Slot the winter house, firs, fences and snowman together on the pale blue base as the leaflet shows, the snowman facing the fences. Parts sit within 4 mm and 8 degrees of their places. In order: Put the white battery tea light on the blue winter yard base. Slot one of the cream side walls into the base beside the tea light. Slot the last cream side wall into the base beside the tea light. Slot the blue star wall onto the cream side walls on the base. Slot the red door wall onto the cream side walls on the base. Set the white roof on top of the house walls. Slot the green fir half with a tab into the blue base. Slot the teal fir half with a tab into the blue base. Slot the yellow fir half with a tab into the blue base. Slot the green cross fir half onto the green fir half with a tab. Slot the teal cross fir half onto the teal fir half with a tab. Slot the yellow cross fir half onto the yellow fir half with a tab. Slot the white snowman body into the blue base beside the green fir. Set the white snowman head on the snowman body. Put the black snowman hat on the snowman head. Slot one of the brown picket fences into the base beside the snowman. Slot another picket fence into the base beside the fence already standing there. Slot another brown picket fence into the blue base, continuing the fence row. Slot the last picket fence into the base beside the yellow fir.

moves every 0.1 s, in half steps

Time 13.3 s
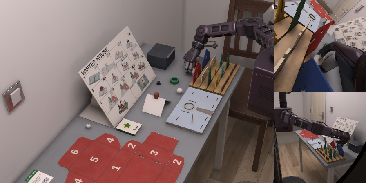C540 R556811657497600496431495427033t513516605i520560606m505561605r492534551l482533546e624747644

R500476498r500501498l500501499
R500480498
R500486498
hold
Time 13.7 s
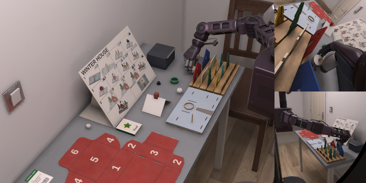C540 R556808657497600496431495427033t513516605i520560606m505561605r492534550l482534545e625746645

hold
hold
R500492498
R500484498
R501468496
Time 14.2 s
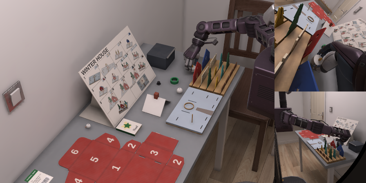C540 R556807657497600496431495427033t513516605i520560606m505561605r492534550l482534545e625745645

R501456496
R501438496
R500426498
R500420498e512460504
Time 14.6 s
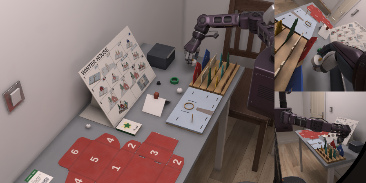C540 R556796657497600496431495427033t513516605i520560606m505561605r492534550l482534545e628740646

R498424498e510460502
R501442496
R500464498
R500482498500500500500
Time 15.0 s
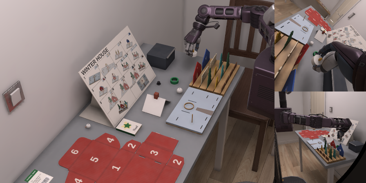C540 R556784657497600496431495427033t513516605i520560606m505561605r492534550l482534545e629734646

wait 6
R501500496
hold
hold
hold
B496501495
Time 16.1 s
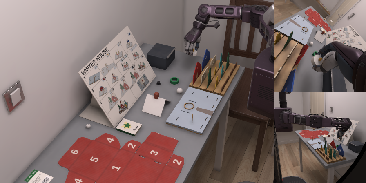C540 R556783657497600496431495427033t513516605i520560606m505561605r492534550l482534545e629734646

B484503480
B470505463
B462507453
B463507456
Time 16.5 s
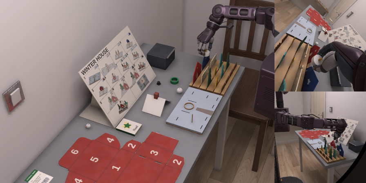C540 R576783654496600497425495434033t513516605i520560606m505561605r492534550l482534545e648734637

B474505469
B490502487
hold
hold
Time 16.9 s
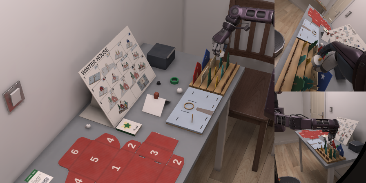C540 R588783652496600497421495439033t513515605i520560606m505561605r492534550l482534545e658734630

hold
hold
hold
hold
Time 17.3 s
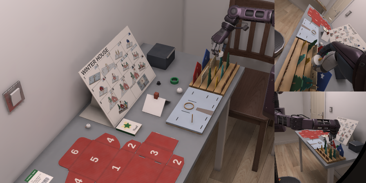C540 R588783652496600497421495439033t513515605i520560606m505561605r492534550l482534545e658734631

R498500500
hold
hold
R497492493
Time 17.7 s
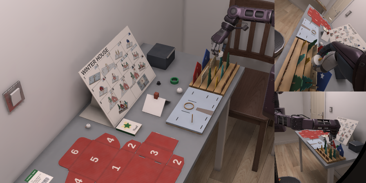C540 R588783652496600497421495438033t513515605i520560606m505561605r492534550l482534545e658734631

R492486487
R483484471500504500500
R473484455500510500500
R462488437500518500500
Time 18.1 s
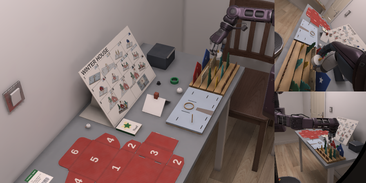C540 R585781647496600497419495441033t513515605i520560606m505561605r492534550l482534545e659733631

R452492423500524500500
R443496414500532500500e504482499
R440498409500536502500e490474500
R438500407498538502500e478472500
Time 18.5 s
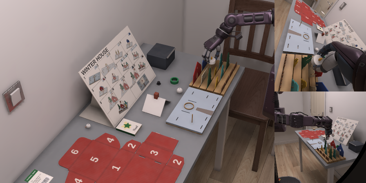C540 R573780631496600498409495459033t513515605i520560606m505561605r492534550l482534545e659729630

R439502405498538502500e462468500
R437504402498540502500e446460497
R439506405498540500500e434464495
R441512405498540500500e418480491
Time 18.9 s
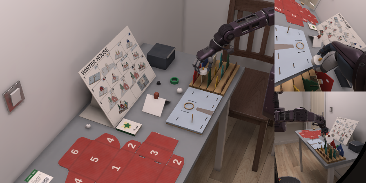C540 R561781612495600498401495484033t513515605i520560606m505561605r492534550l482534545e649722630

R440520409498540500500
R441534413500540502500
R446548422499538504500
R458564436499532504500
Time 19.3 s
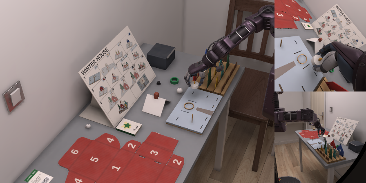C540 R549788595495600499401495511033t513516605i520560606m505561605r492534550l482534545e630726627

R469576452500526502500
R483576471500516500500
R492568487e482552489
R499550496500502500500e491532492
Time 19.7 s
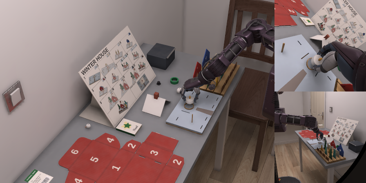C540 R545803589494600500403495523033t513516605i520560606m505561605r492534550l482534545e621739624

R500530498
R500512498
R500504498
hold
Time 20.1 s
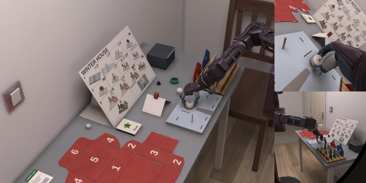C540 R545807589494600500403495523033t513515605i520560606m505560605r492534550l482534545e621742623

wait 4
R498500500
hold
R498502500
R498504498
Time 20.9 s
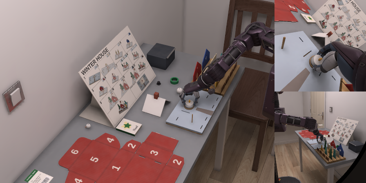C540 R545807589494600500403495523033t513515605i520560606m505560605r492534550l482534545e621742623

R498504498
R498504498
R500506498
R500506498
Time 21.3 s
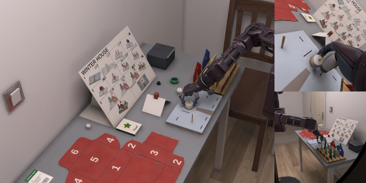C540 R544808589494600500403495523033t513515605i520560606m505560605r492534550l482534545e620743623

R500506498
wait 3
Rt500503500i500498500m500499500
Rt500499500i500499500m500499500
Rt500498500i500502500m500502500
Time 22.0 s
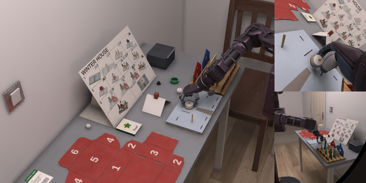C540 R544809589494600500403495523034t513514605i520561606m505561606r492534550l482534545e621744623

Rt500496500i500504500m500504500
Rt500492500i500512500m500511500r500500501l500500501
Rt500494500i500509500m500508500r500499502l500499502
Rt500497500r500498503
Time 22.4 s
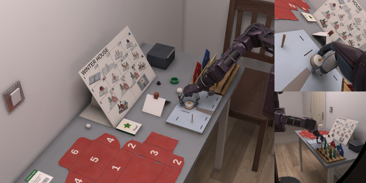C540 R544809589494600500403495523051t513508605i520571606m505570606r492534551l482533547e621744623

Rl501499502
R500496498r500500502
R500490498i500499500l500500501
R500480498t500511500i500490500m500488500r500501502l500500502
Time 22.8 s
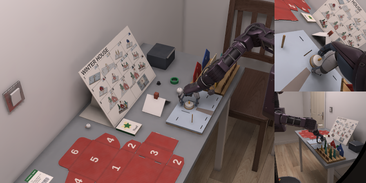C540 R545808589494600499403495523050t513508605i520571606m505570606r492533554l482532548e621743623

R500468498
R502452500500502500500t500510499i500489499m500487499
R503438507500504500500t500511499i500492499m500494499e507452507
R511430520502506500500t500504500i500493500m500494500
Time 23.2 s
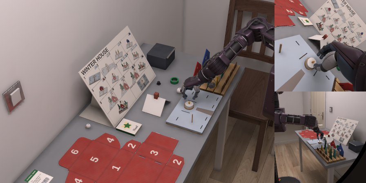C540 R545798591494600500403494525022t513522604i520557605m505556605r492534555l482532550e622737624

R520428536502508500500t500502500i500495500
R530430554500510500500t500503500i500496500
R537440569500512500500t500503499m500498499
R543454582502512500500t500506499i499497499m500497499r500500498l500501498e578464519
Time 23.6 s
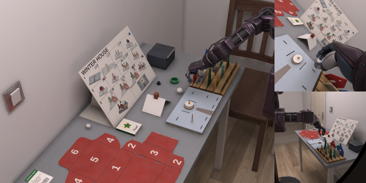C540 R552785603494600501406494532015t513525604i520553605m505552605r492534555l482532550e632728628

R546468589502512500500t500501500i500499500m500499500r500500501l500501500
R548478591502514500500t500503499i499498499m500498499r500500499l500500499
R550486591502514500500t500498500i500501500m500502500r500500501l500500501
R550494593502514498500t500499501
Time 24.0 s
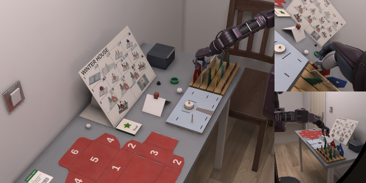C540 R562781622493600502409493541012t513527604i519551605m505551605r492534555l482533549e648725630

R549502595502512498500m500502501e567498501
R545514586502512500500e555502499
R539526573500510500500
R530540554500506500500
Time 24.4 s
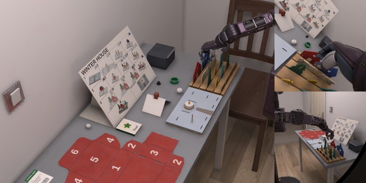C540 R571784639494600503412493547014t513526605i520552605m505553605r492534555l482533550e659725630

R517550531
R508548513
R502538502
R500522498
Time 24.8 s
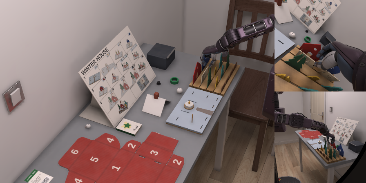C540 R572793642494600503412493548014t513526605i520552605m505553605r492534555l482533550e660730630

hold
hold
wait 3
R498506498
R498514500
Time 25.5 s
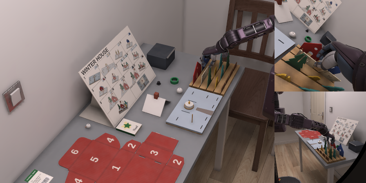C540 R572794642493600503412493548014t513526605i520552605m505553605r492534555l482533550e660731631

R498522500
R498526498
R501524496
R500516498
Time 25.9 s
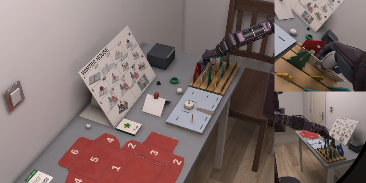C540 R572799642494600503412493548014t513526605i520552605m505553605r492534555l482533550e659734631

hold
hold
hold
Rt500506500i500497501m500495500
hold
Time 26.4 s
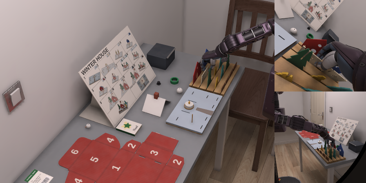C540 R572800642494600503412493548013t513527605i520552605m505552605r492534555l482533550e659735631

Rt500506500i500495500m500495500
Rt500506500i500493500m500494500
Rt500505500i500494500m500495500
Rt500503499m500498499
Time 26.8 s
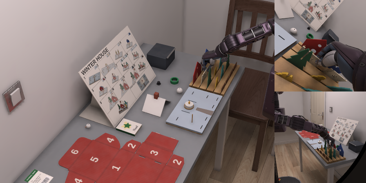C540 R572800642493600503412493548000t513533605i520546606m505546606r492534555l482533550e659735631

Rt501507497i499498498m500498498
Rt501511495i499496497m500496497r500500498l500500498
Rt501513495i499495497m499495497l501500498
Rr500500497
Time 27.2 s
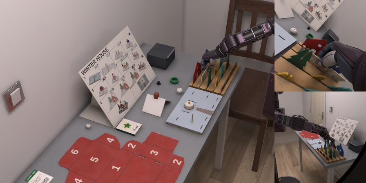C540 R572800642494600503412493548000t513534604i520546605m505546605r492534554l482533548e659735631

Rm499494497l501501498
Rr500500498
R498496498r500500498l500500498
R498492498
R500484498r500500498l500500498
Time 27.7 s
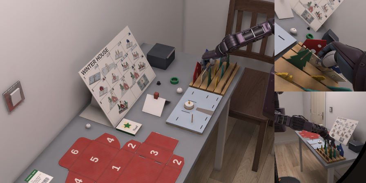C540 R572800642494600503412493548000t513534604i520546605m505546605r492534551l482534546e659734631

R501476496
R501472496r500500498l500500498
R500474498
R500482498e498486500
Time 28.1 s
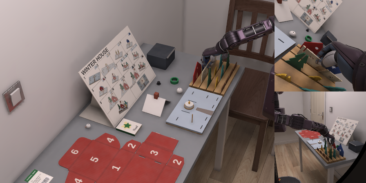C540 R572795642493600503412493548000t513534604i520546605m505546605r492533549l482534544e660732631

R498492498r499501499l500501499
hold
hold
hold
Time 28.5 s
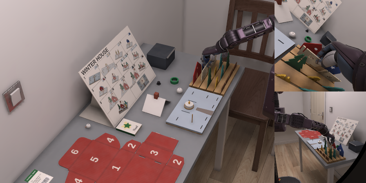C540 R572794642494600503412493548000t513534604i520546605m505546605r491534548l482535543e660731631

R500490498r500501499l500501500
R499480496500498500500
R495462491502492500500
R492450485500484500500
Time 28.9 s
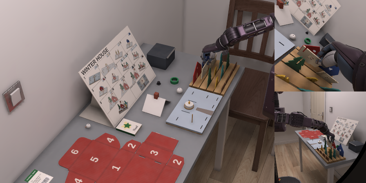C540 R572789641493600503411492544000t513534604i520546605m505546605r491535547l482535543e660729630

R486448475500476498500
R481452467500468498500
R475462457500464500500
R471470453500462500500
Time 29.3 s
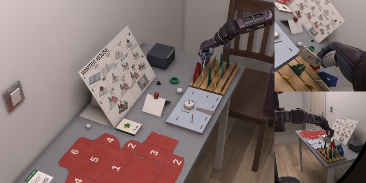C540 R567780634493600502403493524000t513534604i520546605m505546605r491535547l482535543e659724630

R468478450500460500500
R468486448500460498500e468486499
R468492446500460498500
R468496446500460500500
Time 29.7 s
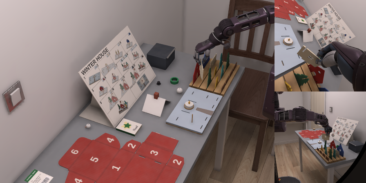C540 R561778624494600500400494496000t513534604i520546605m505546605r491535547l482535543e652721630

R468500446500460500500
R468502448500460500500
R466504446500460500500
R466504446500460500500
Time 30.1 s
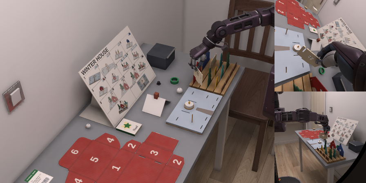C540 R554778614494600499405494468000t513534604i520546605m505546605r491535547l482535543e644724630

R468506446500460500500
R468506446500460500500
R468508446500460500500e449516490
R468508446500460500500
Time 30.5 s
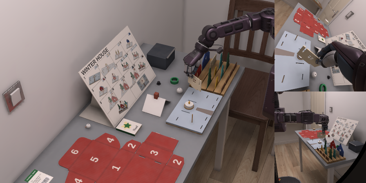C540 R548780603495600497418494443000t513534604i520546605m505546605r491535547l482535543e634728628

R468508448502462500500
R468510448502462500500
R468514446500460500500
R468518446500460500500
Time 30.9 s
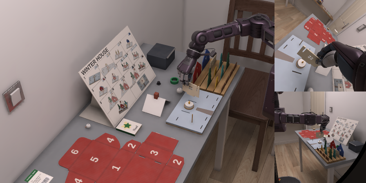C540 R541782593496600496437495422000t513534604i520546605m505546605r491535547l482535543e622733625

R467526444502464500500
R467534444502470500500e443520466
R475546455500482500500
R484550473500492500500
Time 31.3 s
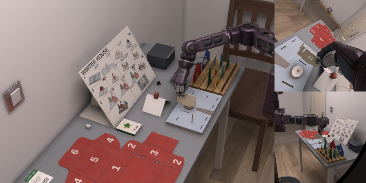C540 R535790583497600496452495412000t513534604i520546605m505546605r491535547l482535543e610738618

R494542487
R499528496502498500500
R500514498
hold
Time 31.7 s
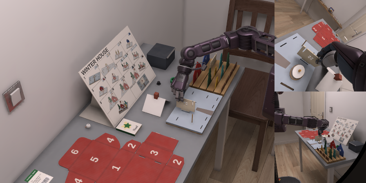C540 R535796583497600496453496412000t513534604i520546605m505546605r491535547l482535543e609742617

R500500498i498494498r500501500
hold
hold
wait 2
R500502498
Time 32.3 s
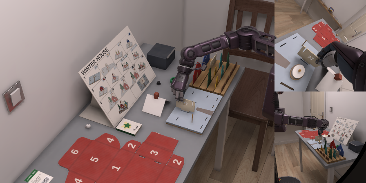C540 R535796583497600497453496412000t512534604i519546605m505545605r492536547l482536543e609742617

R502504498
R502506498
R502506498
R500506498
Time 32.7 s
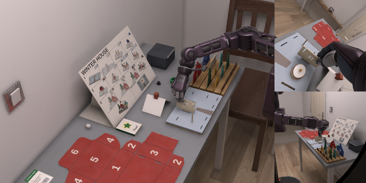C540 R535797583497600497453496412000t512534604i519546605m505545605r492536547l482536543e609743617

R500506498
hold
R500504498
R500506498
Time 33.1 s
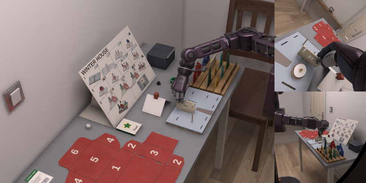C540 R535798583497600497453496412000t512534604i519546605m505545605r492536547l482536543e609744617

R499508496
R499506496
R500506498
R500504498
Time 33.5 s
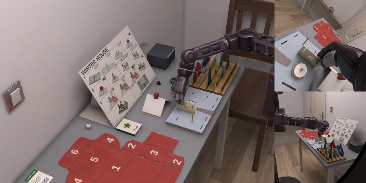C540 R535800583497600497453496412000t512534604i519546605m505545605r492536547l482536543e609745616

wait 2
Rt500506498i499497499m500497499
Rt501500500i500499500m500499500
Rt500498500i500502500m500502500
Rt500496500i500504500m500504500
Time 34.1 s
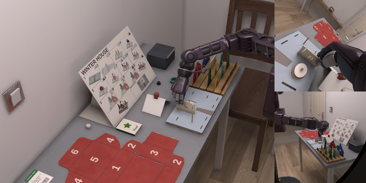C540 R535800583497600497453496412002t513532604i519547606m505547605r492536547l482536543e609745616

Rt500494500i500507500m500507500r500500501l500500501
Rt500494500m500505500r500499504l501498504
Ri500503500r500499503l500499503
Rr500499505l500498504
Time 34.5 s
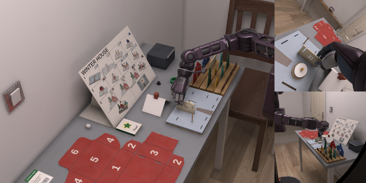C540 R535800583497600497453496412014t512526604i519553606m505552605r492535550l482534546e609745616

R500496498r500499504l500500502
R500490498m501500500r500499504
R500476498500502500500r500500502l500500501
R502462498l500500501
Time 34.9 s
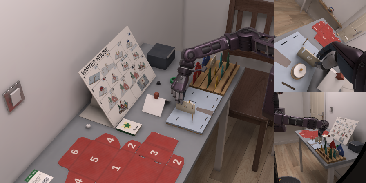C540 R535797583497600496453495412014t512526604i519553605m506552605r492534555l481534548e609744616

R507448505500506500500r500500501e510466512
R513436518500512500500l501500501e525456520
R521434532500520500500e536456526
R527446543500528500500e551460533
